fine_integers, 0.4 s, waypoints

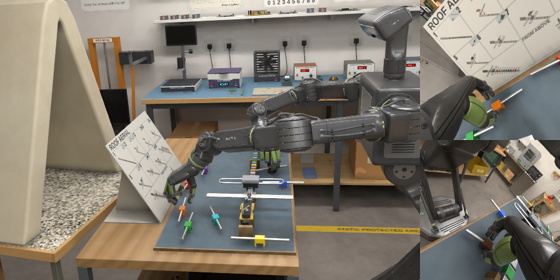R 406 -185 39, -1 0 -100, -42 91 1, 30, tips 15 24 124, 23 70 125, 7 69 125, -10 40 66, -22 39 59. L 687 173 63, 0 0 -100, -100 -6 0, 32, tips 15 -23 124, 24 -70 125, 6 -70 125, -10 -41 66, -21 -39 59. Base. Camera 378 1431 683, 15 -94 -31, -99 -14 -5
40619,-18504,3906,6650,-30582,-53,3025,1523,2414,12416,2331,6980,12525,660,6898,12485,-1001,4023,6587,-2169,3897,5921,68749,17300,6335,-22820,21588,-99,3213,1483,-2304,12413,2368,-7020,12548,592,-7014,12517,-1001,-4071,6596,-2129,-3946,5938,0,0,0

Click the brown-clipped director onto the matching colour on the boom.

40636,-18353,3887,6655,-30565,-55,3250,1521,2302,12410,2330,7057,12517,659,7083,12473,-1008,4023,6581,-2069,3926,6002,68742,17274,6325,-22818,21592,-94,3210,1494,-2284,12415,2366,-7025,12546,590,-7018,12514,-1003,-4071,6609,-2104,-3948,5941,2,0,-2
